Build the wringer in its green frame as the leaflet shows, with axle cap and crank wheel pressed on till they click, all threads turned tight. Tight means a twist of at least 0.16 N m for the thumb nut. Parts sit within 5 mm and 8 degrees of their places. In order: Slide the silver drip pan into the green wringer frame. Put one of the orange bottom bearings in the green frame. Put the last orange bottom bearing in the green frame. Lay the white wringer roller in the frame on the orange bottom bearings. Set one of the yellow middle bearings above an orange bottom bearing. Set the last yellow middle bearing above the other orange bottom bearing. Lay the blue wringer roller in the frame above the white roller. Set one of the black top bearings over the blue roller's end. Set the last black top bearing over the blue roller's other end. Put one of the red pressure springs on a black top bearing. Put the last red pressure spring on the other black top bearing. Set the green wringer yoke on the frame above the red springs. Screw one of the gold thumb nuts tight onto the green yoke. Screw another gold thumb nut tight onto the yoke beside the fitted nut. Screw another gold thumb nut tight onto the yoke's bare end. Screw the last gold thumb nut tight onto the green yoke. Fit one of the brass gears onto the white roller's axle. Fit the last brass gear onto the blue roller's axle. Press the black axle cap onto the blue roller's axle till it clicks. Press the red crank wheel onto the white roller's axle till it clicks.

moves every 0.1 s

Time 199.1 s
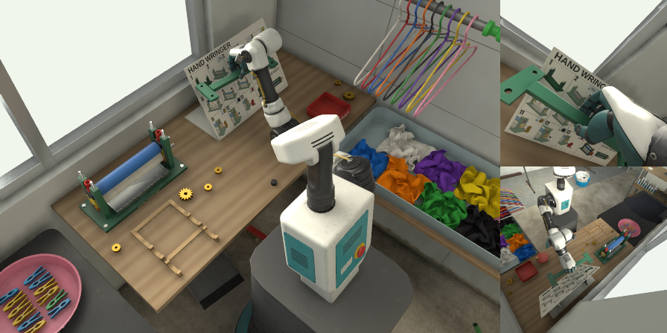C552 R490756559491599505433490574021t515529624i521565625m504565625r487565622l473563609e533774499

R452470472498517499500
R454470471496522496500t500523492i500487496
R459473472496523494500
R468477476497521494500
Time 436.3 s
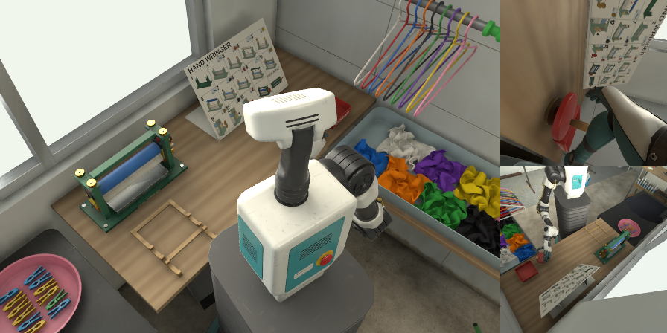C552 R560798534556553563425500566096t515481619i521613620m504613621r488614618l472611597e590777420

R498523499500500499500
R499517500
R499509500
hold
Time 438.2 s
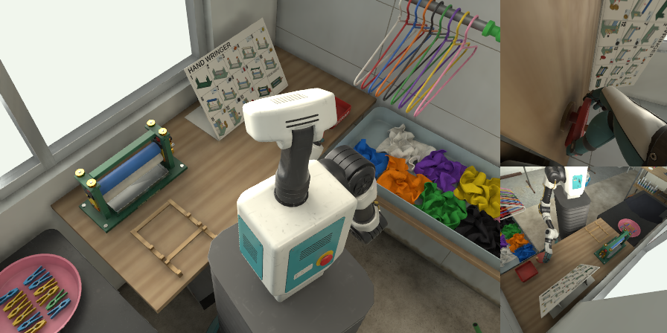C552 R559805534557553563425500567093t516493624i521599625m504601625r488595622l472596607e588778419

R499477500i499472501
R499470499t500544501i499475501m501483499
R499474499t500542501i499476501
R499485499
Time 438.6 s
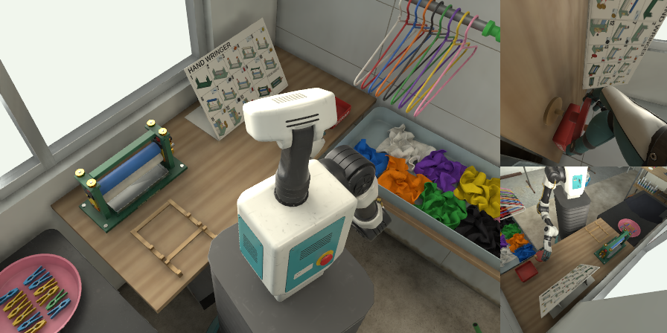C552 R559796534556553563425500566092t516493624i522599625m504601625r488591622l473593608e590777420

Rt499540502i498477502m501484500
Rt499537502i498478502
Rt499536503m501485500
Rt499541502i499476502m501483500
Rt499545501i499474501m501482500
Rt499546500i498473501
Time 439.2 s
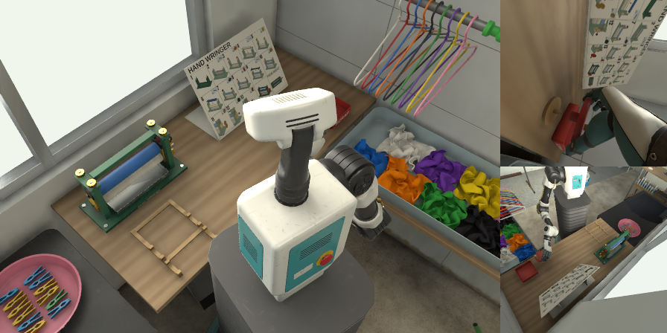C552 R560796534556553563425500566093t516493624i522599625m504601625r488591622l473593608e591777421

hold
hold
R486495499495500504500m501481499
R473492499488501508500
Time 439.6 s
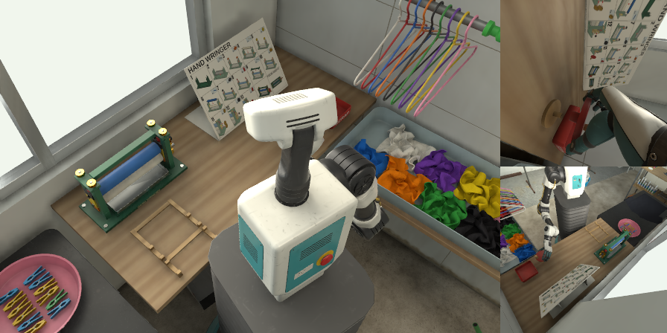C552 R556795534555558561425500567092t516493625i522599625m504601625r488591622l473593608e589777421

R459489499482502511500
R451488498478501513500
R446487497476500514500
R446487496476500513500
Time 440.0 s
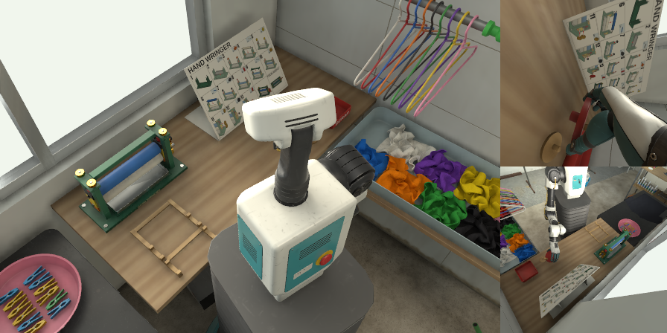C552 R536792532543582538426508566092t516493625i522599624m504601625r488591622l473593608e569779432

R445488494477500513500
R443489491479500513500t498544500i498472501
R442492487482501513500
R441494484486502512500
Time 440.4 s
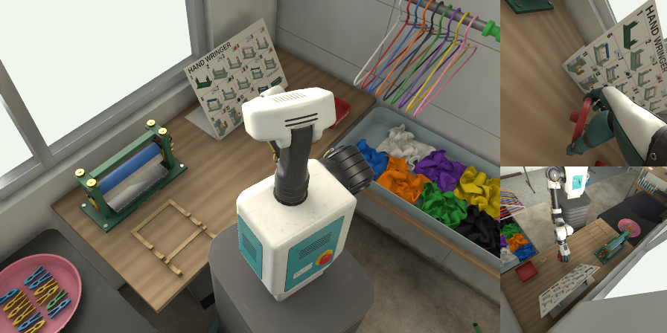C552 R512790527527596512424514563092t514493624i522599625m504602625r488591622l473593608e548775443

R443495481489503511500
R443496480490502511500
R443497480491501511500
R443499481491501512500t501544501m501480500
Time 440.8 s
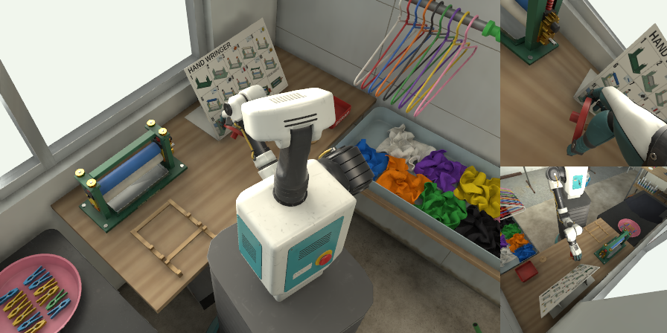C552 R488790519512599497423511563092t514493624i522599625m504602625r488591622l473593608e531771441

R443500483492501512500
R442501486491500512500
R442504492491500513500
R442507499490500514500
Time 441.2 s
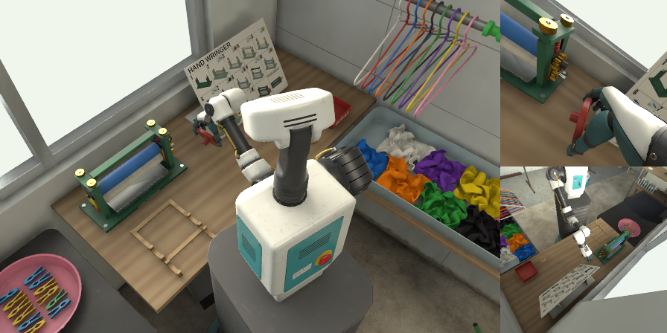C552 R463792514495598483422506563092t514493624i522599625m504601625r488591622l473593608e520766440

R444510508488501516500
R449511514487501517500
R462510514487503516500t502544501
R474506509489504513500
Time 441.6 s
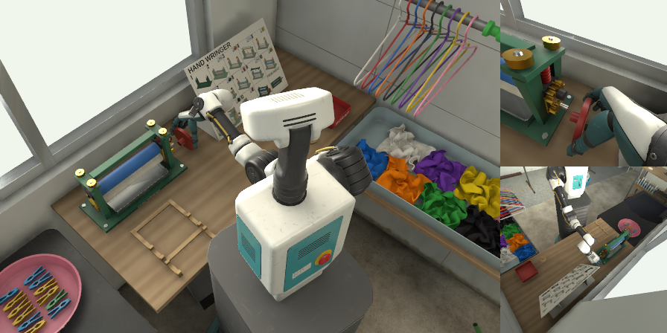C552 R443797518474590465423502563092t514493624i522599625m504601625r488591622l473593608e516756450

R487502505493503508500
hold
hold
Rt503544501
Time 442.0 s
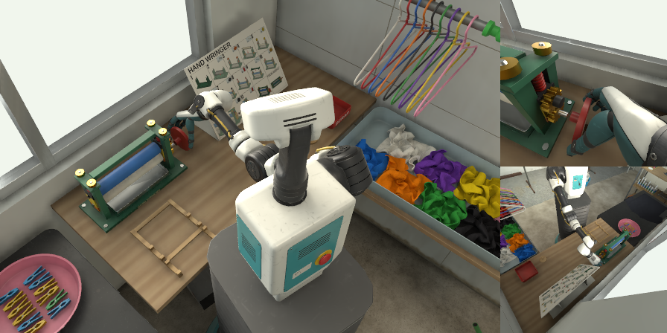C552 R441797519469587462424501565092t514493624i522599625m504601625r488591622l473593608e516753453

hold
hold
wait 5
R501497498
hold
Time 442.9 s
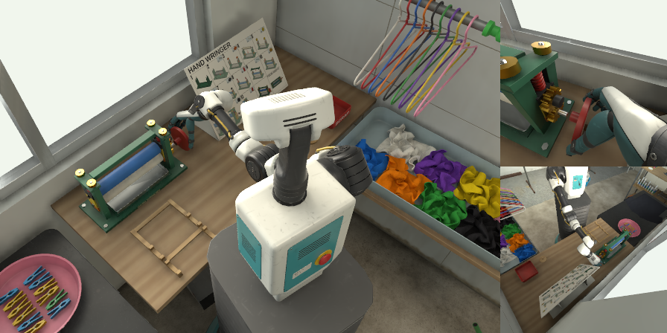C552 R441797519469587462424501565092t515493624i522599625m504601625r488591622l473593608e516753453

hold
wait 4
R500496498500500501500
R500496497
R498497495499501501500
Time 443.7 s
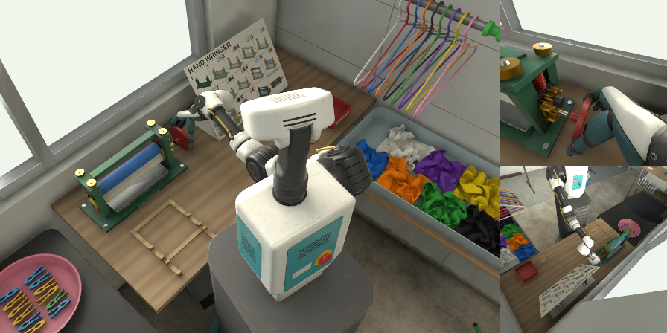C552 R441797518468587462424500565092t515493624i522599625m504601625r488591622l473593608e516754453

R495497492
R491497488t502543501i497472501
R489497486
R489498487
